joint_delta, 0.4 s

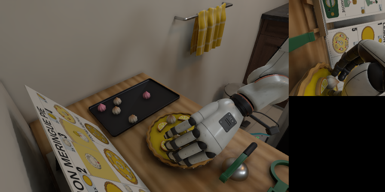R joints 21 27 117 20 -30 -50, 692 -295 915, 25 -64 -72, 97 18 17, 33, tips 19 39 176, 30 93 178, 6 94 177, -18 90 173, -39 92 155. Torso joints 517. Camera 991 -121 1370, -56 -57 -60, -68 73 -6

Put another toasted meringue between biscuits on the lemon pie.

R517477491473535493503t502498500i500503500m500502500r500506500l500506500
